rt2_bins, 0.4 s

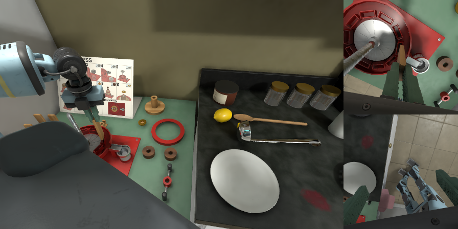R 349 -276 1261, 0 0 -100, -64 -76 -1, 110. L 323 504 1007, 0 1 -100, 67 -74 -1, 8. Base. Head 33 43. Camera 123 45 1415, 61 40 -68, 54 -84 0

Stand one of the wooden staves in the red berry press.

0 128 128 128 128 128 128 0 128 128 126 128 128 128 255 128 128 128 128 128
